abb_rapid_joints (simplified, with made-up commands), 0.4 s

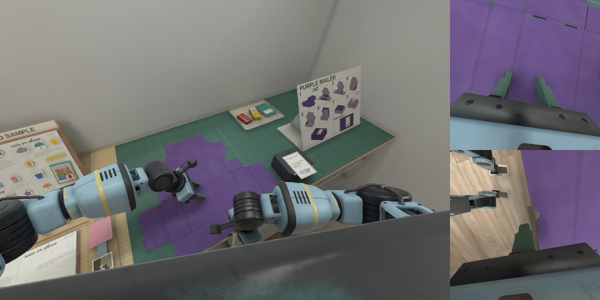R joints 54 31 -85 117 46 -89 -24, 277 -94 3, 0 1 -100, 95 31 0, 0. L joints 69 29 -90 89 67 -44 -10, 459 32 18, 16 -49 -86, -95 -31 0, 49. Torso joints 506. Base. Camera 105 -12 630, 66 -11 -74, -16 -99 0
T_ROB_R: MoveAbsJ [54.0,31.2,-85.3,116.7,46.0,-89.4,-24.3], v10, fine, tool0;
T_ROB_R: g_MoveTo 0.0;
T_ROB_L: MoveAbsJ [68.6,28.9,-89.9,89.4,67.3,-44.4,-10.5], v10, fine, tool0;
T_ROB_L: g_MoveTo 49.3;
Set_torso [506.4];
Set_base [0.0,0.0,0.0];

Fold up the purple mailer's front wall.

T_ROB_R: MoveAbsJ [54.8,30.1,-84.7,114.0,46.8,-88.7,-25.9], v40, fine, tool0;
T_ROB_R: g_MoveTo 0.4;
T_ROB_L: MoveAbsJ [68.3,28.3,-90.3,88.5,67.0,-44.5,-10.5], v30, fine, tool0;
T_ROB_L: g_MoveTo 49.7;
Set_torso [505.4];
